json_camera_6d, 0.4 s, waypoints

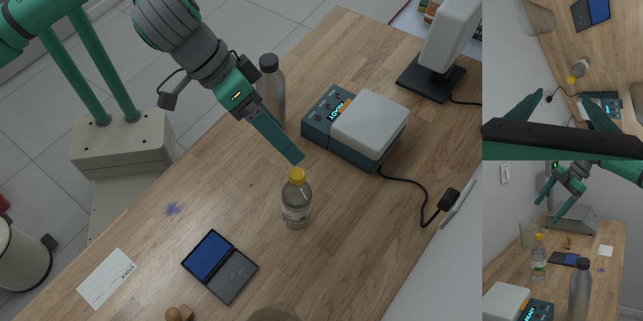R 72 -35 659, 62 57 54, -25 -51 82, 100. Camera 862, -11 -53 -84
{"arm": {"position": [0.072, -0.035, 0.659], "rotation": [-0.742, 0.646, 0.179, -0.245, -0.510, 0.824], "gripper": 0.100}}

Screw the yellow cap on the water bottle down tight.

{"done": true}
